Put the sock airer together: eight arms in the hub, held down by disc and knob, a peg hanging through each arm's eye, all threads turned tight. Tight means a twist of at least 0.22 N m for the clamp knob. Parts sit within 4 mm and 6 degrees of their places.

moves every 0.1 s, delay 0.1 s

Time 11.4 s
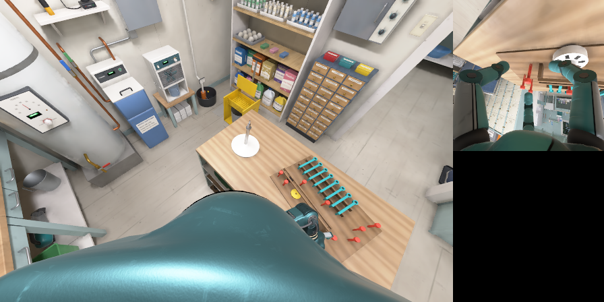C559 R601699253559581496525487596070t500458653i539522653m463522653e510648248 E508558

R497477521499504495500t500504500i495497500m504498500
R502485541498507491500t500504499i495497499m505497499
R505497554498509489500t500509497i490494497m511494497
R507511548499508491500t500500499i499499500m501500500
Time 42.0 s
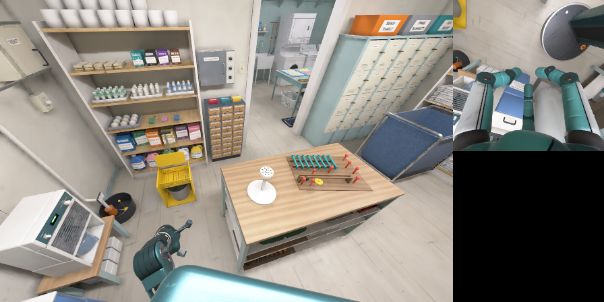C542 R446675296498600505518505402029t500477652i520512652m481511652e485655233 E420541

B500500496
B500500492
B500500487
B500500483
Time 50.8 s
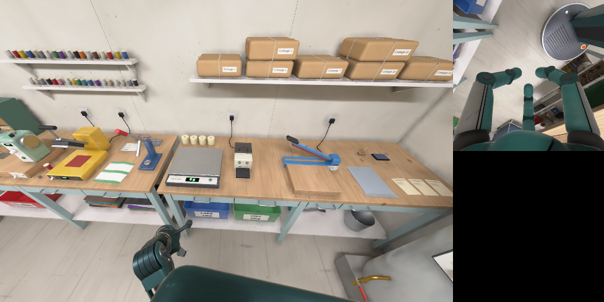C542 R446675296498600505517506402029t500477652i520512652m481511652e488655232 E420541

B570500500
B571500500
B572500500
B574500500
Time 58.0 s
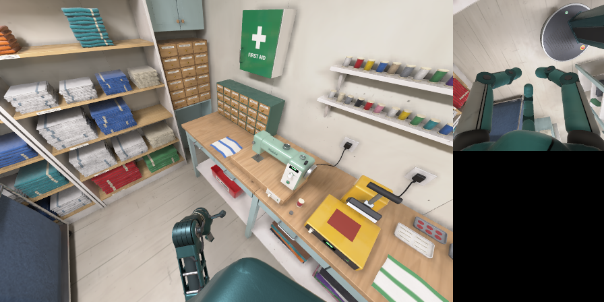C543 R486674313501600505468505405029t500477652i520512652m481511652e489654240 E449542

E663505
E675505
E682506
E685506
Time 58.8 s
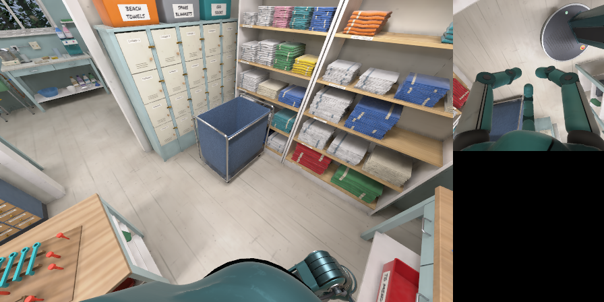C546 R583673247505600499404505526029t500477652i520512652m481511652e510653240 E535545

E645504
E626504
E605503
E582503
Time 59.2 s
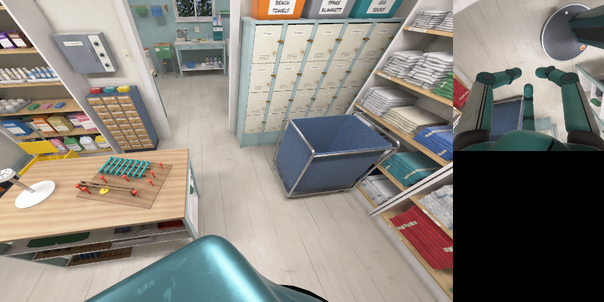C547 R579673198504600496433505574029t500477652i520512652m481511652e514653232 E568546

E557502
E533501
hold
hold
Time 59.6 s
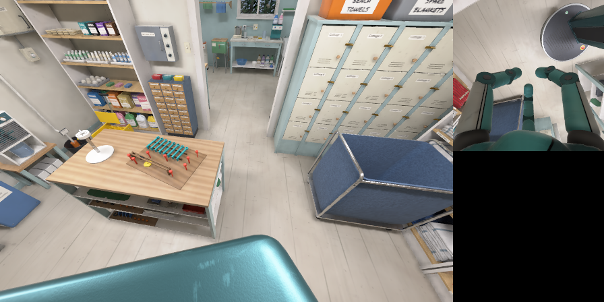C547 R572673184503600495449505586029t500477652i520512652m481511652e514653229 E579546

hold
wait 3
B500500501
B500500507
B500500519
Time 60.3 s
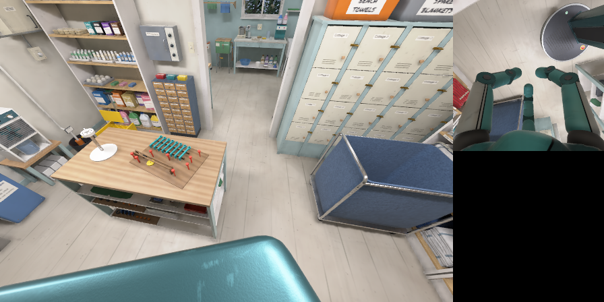C547 R572673183503600495450505586029t500477652i520512652m481511652e514653229 E580546

B500500533
R500500501 B500500545
B500500555
B500500564
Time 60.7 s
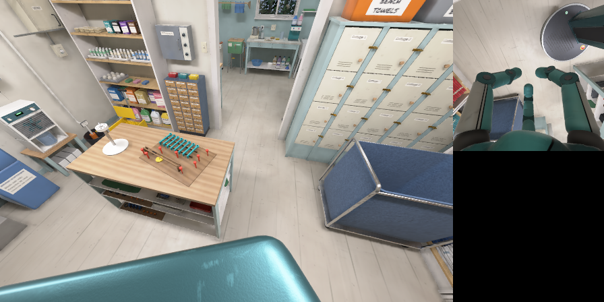C547 R572673183503600496450505586029t500477652i520512652m481511652e514653229 E580546

B500500570
R501500501 B499500575
B499500578
B499500579
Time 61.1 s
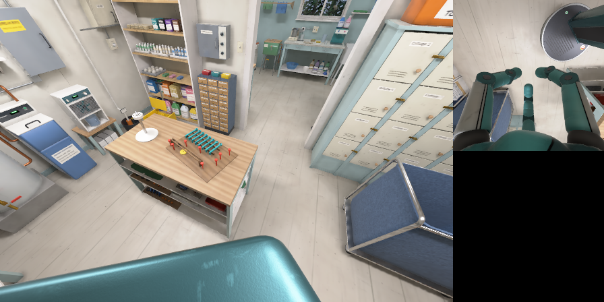C547 R572673183503600495450505586029t500477652i520512652m481511652e514653230 E580546

B500500575
B499500571
B499500564
B499500557
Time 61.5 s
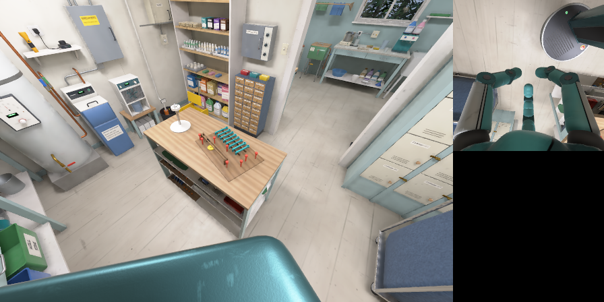C547 R572673183503600495450505586029t500477652i520512652m481511652e514653229 E580546

R499500499 B500500546
B499500534
B499500521
B500500509
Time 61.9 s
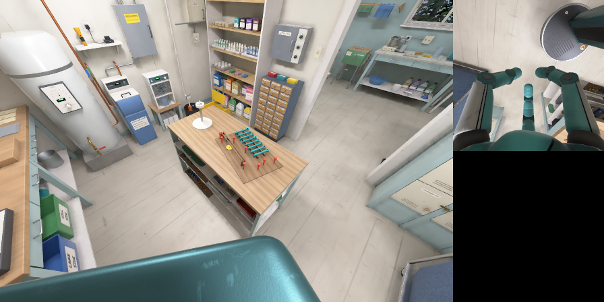C547 R572673183503600495450505586029t500477652i520512652m481511652e514653229 E580546

R499500499 B506500502
B515500498
B527500497
B538500495
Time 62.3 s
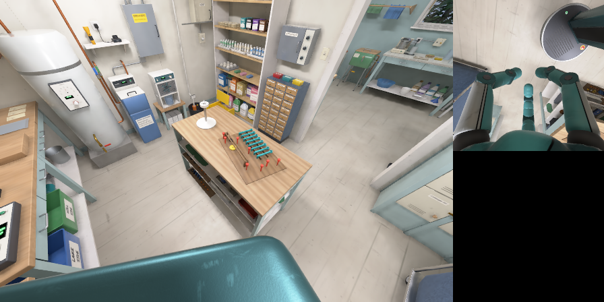C547 R572673183503600496450506586029t500477652i520512652m481511652e518653230 E580546

R505501501 B548500494
B555499494
B561499494
B565499496
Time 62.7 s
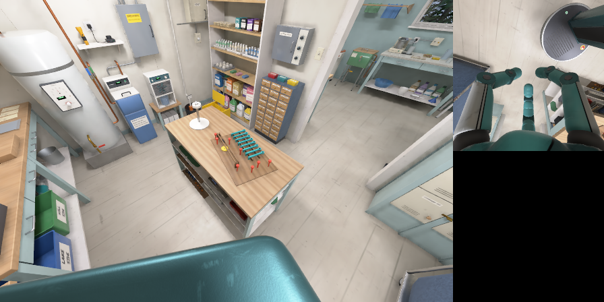C547 R572673183503600495450505586029t500477652i520512652m481511652e518653230 E580546

B568499497
B567499498
B564499499
B561499499
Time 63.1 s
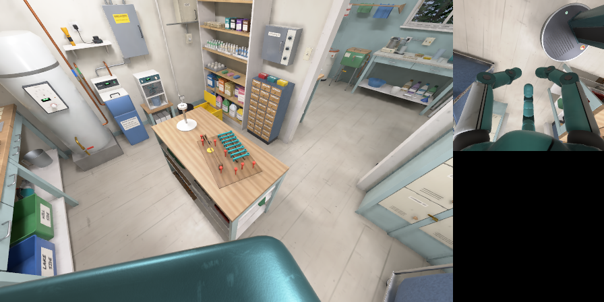C547 R571673183503600495450505586029t500477652i520512652m481511652e517653230 E580546

B554499500
B546499501
B536499501
B526499501
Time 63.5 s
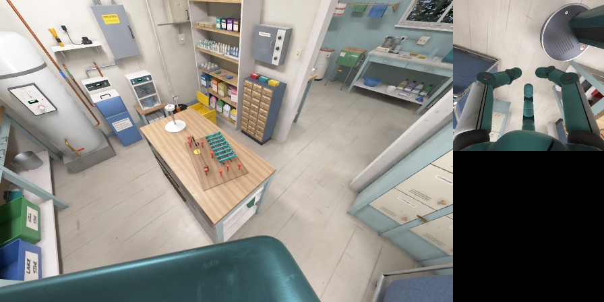C547 R571673183503600495450505586029t500477652i520512652m481511652e515653229 E580546

B515499502
B506500505
B507500514
B516500527
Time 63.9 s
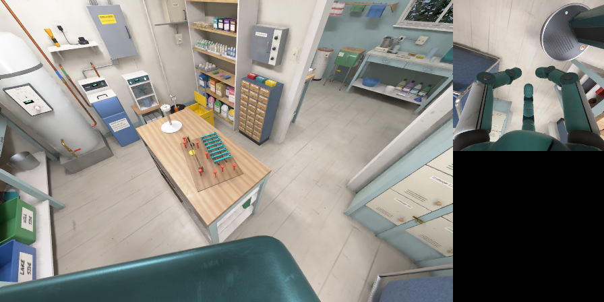C547 R571673183503600495450505586029t500477652i520512652m481511652e514653229 E580546

B526500541
R506501502 B535501554
B541502565
R504501502 B546503572
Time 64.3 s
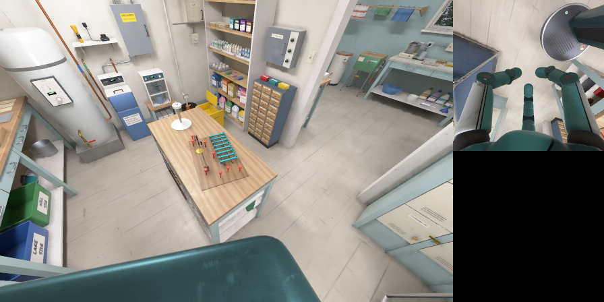C547 R572673183503600496450505586029t500477652i520512652m481511652e517653231 E580546

B548503575
B549503576
B547503573
B543503567
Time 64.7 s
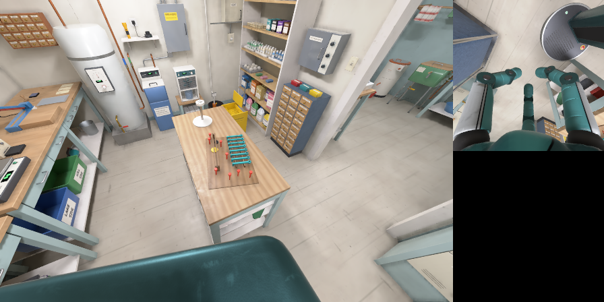C547 R572673183503600495450505586029t500477652i520512652m481511652e517653230 E580546

B538502559
B530502547
B522501534
R496499499 B512501518
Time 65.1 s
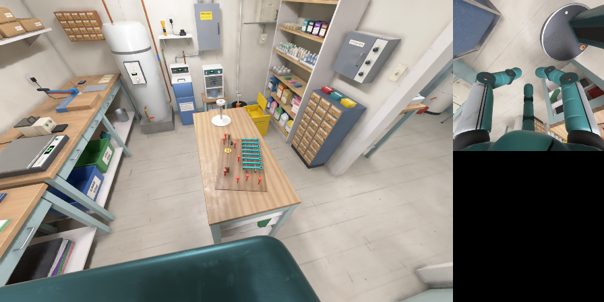C547 R571673183502600495450505586029t500477652i520512652m481511652e514653229 E580546

B506501505
R497499498 B506500499
B513500498
B521500499
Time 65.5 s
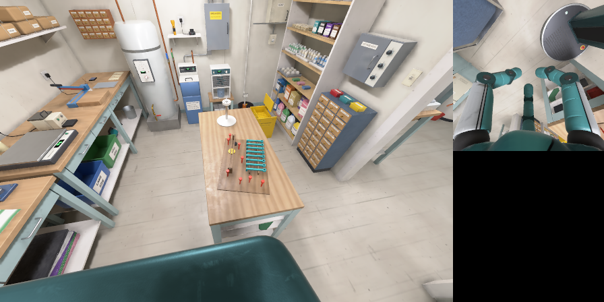C547 R572673183503600495450505586029t500477652i520512652m481511652e515653229 E580546

B529500500
B535500500
B542500500
B548500500
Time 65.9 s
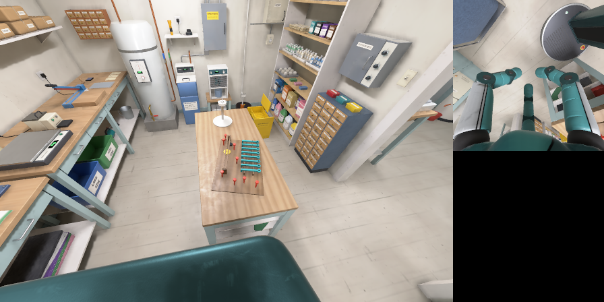C547 R572673183503600495450505586029t500477652i520512652m481511652e517653229 E580546

B554500500
B560500500
B563500500
B566500500
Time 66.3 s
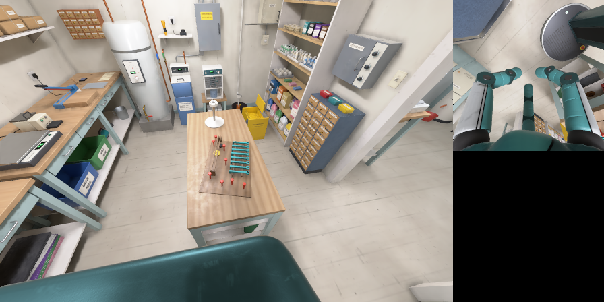C547 R572673183503600496450505586029t500477652i520512652m481511652e518653230 E580546

B570501500
B572501501
B573500499
B573500498
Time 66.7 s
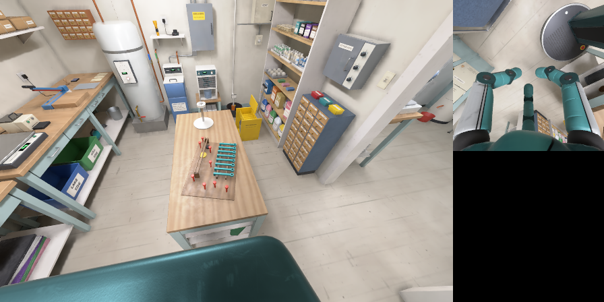C547 R572673183503600495450505586029t500477652i520512652m481511652e519653230 E580546

B573500500
B571500501
B569500500
B566500500
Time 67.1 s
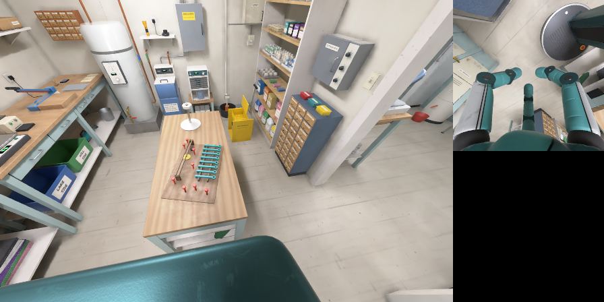C547 R572673183503600495450505586029t500477652i520512652m481511652e514653229 E580546

B563500500
B558500500
B554500500
B549500500
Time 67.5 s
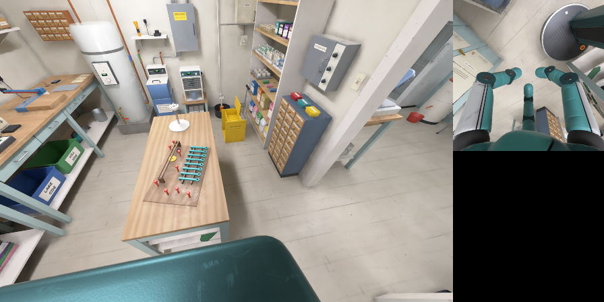C547 R571673183503600495450505586029t500477652i520512652m481511652e517653230 E580546

B542500500
B535500500
B528500500
B521500500
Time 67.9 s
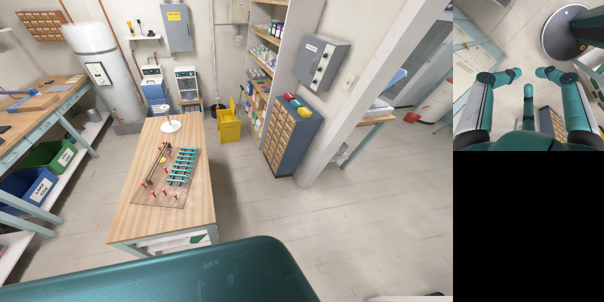C547 R571673183503600495450505586029t500477652i520512652m481511652e513653229 E580546

B513500501
B506500501
B506500508
B513501521
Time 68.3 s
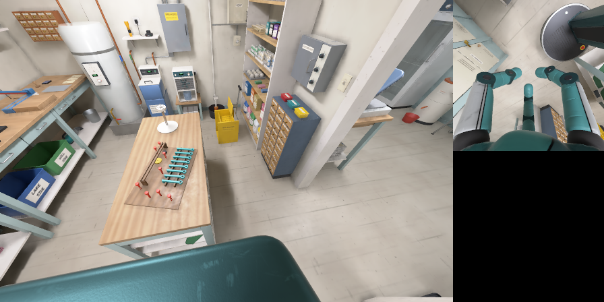C547 R571673183503600495450505586029t500477652i520512652m481511652e514653229 E580546

R500500501 B524501538
B533502551
B540502560
R505501502 B545503567
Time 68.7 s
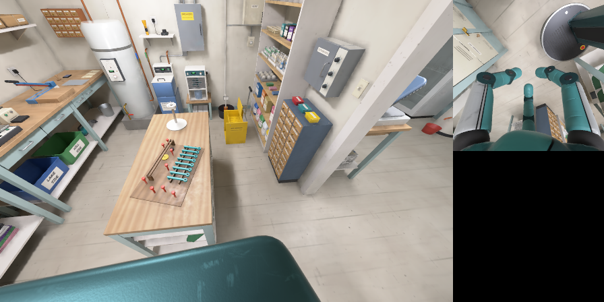C547 R572673183503600496450506586029t500477652i520512652m481511652e516653230 E580546

B547503570
B545503569
B541503563
B536502554
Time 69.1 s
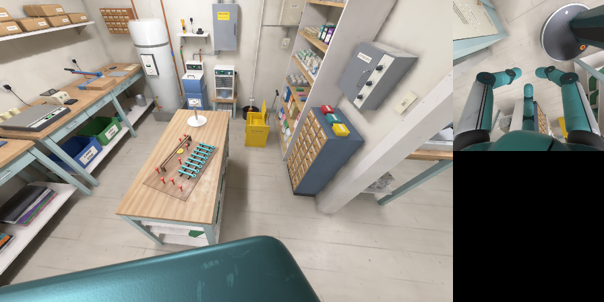C547 R572673183503600495450505586029t500477652i520512652m481511652e516653230 E580546

B527502540
R498500499 B518501526
B508501511
R496499498
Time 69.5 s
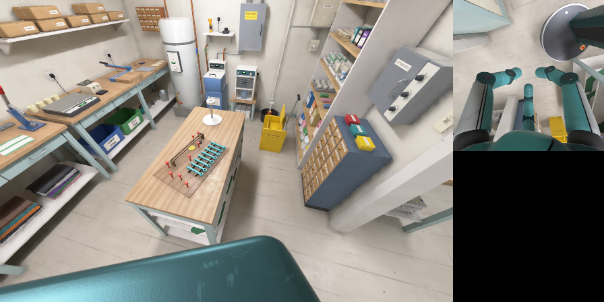C547 R571673183502600495450505586029t500477652i520512652m481511652e513653229 E580546

hold
hold
hold
hold
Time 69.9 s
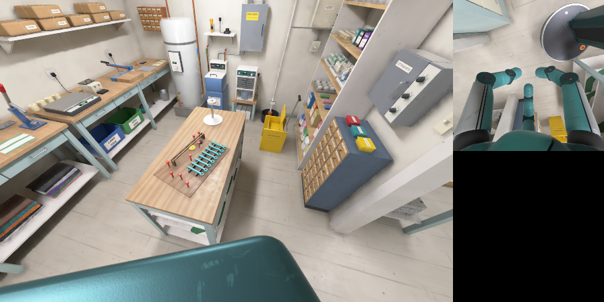C547 R572673183503600496450505586029t500477652i520512652m481511652e515653229 E580546

hold
hold
hold
B500500501
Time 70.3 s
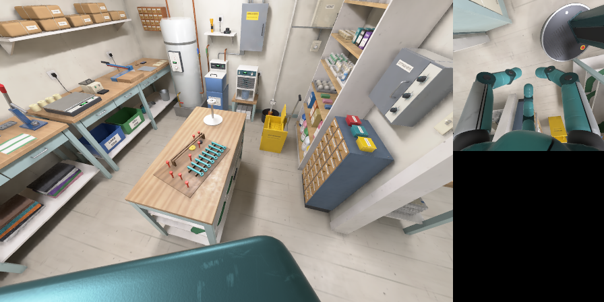C547 R572673183503600495450505586029t500477652i520512652m481511652e514653229 E580546

B500500511
B500500528
R501500501 B500500546
B500500555
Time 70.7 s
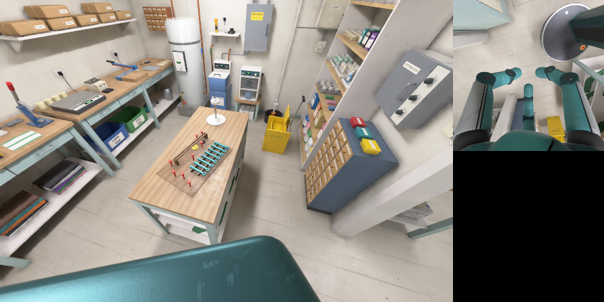C547 R572673183503600496450505586029t500477652i520512652m481511652e514653230 E580546

B500500555
B500500545
B500500528
B503500509
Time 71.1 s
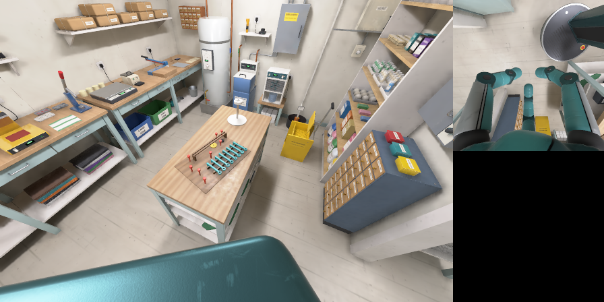C547 R572673183503600495450506586029t500477652i520512652m481511652e515653229 E580546

B515500499
R500500499 B531500497
B543500495
B545499494
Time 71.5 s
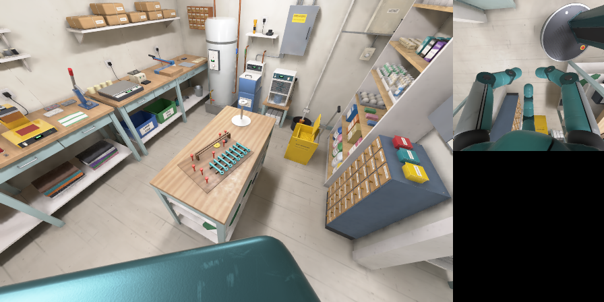C547 R573672183504600496450506586029t500477652i520512652m481511652e520653230 E580546

B539499495
B525499498
B510499501
B505500509
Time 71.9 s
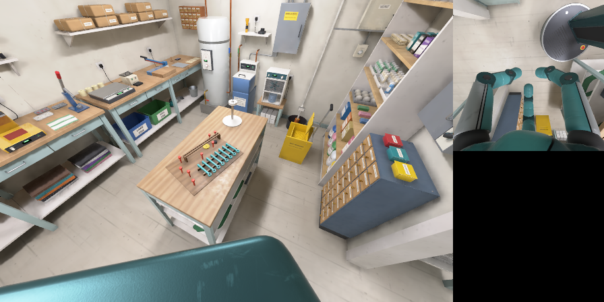C547 R570673182502600495450505586029t500477652i520512652m481511652e511653228 E580546

B510500521
R501500501 B519500532
B527500540
R509503502 B533501550
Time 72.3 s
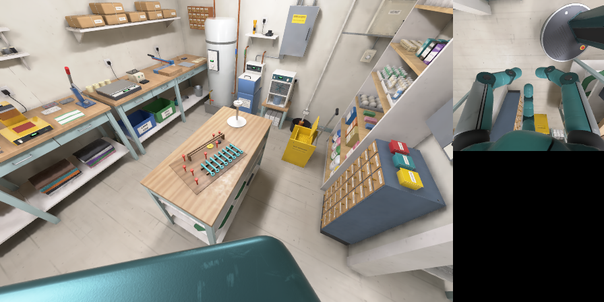C547 R573672183504600496450506586029t500477652i520512652m481511652e518653230 E580546

B538502559
B543502565
B547502569
B550503575
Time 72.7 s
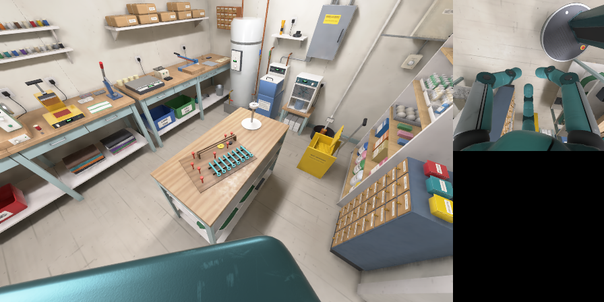C547 R572673183503600496450505586029t500477652i520512652m481511652e518653231 E580546

B552503580
R503500501 B554504581
B554504582
R499499502 B553504580
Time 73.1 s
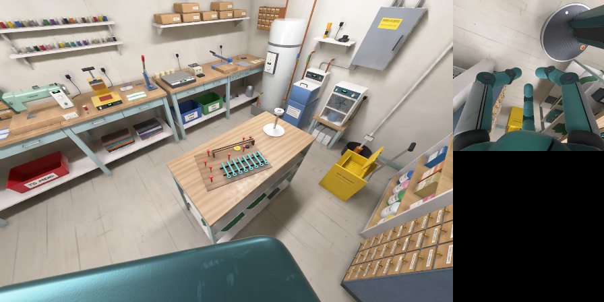C547 R572673183503600496450505586029t500477652i520512652m481511652e514653230 E580546

B552504577
B550503574
B545503567
B541503563
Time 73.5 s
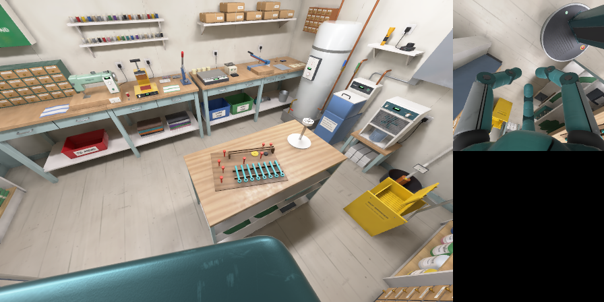C547 R572673183503600495450505586029t500477652i520512652m481511652e517653230 E580546

B536502554
B532502545
B525501536
R498500499 B518501526
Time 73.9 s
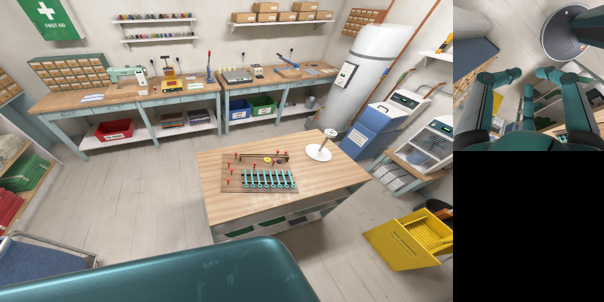C547 R572673183503600495450505586029t500477652i520512652m481511652e514653229 E580546

B511501516
hold
B504501502
B508501500
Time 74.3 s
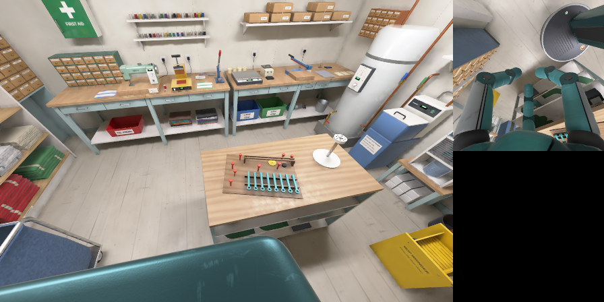C547 R572673183503600495450505586029t500477652i520512652m481511652e514653229 E580546

B515501500
B521501499
B528500498
B534500497
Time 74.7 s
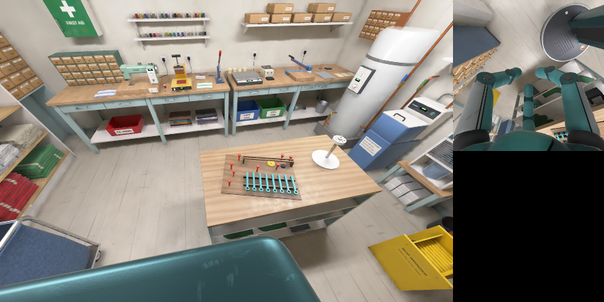C547 R572673183503600495450506586029t500477652i520512652m481511652e515653229 E580546

B539500497
B543500498
B549500498
B553500498
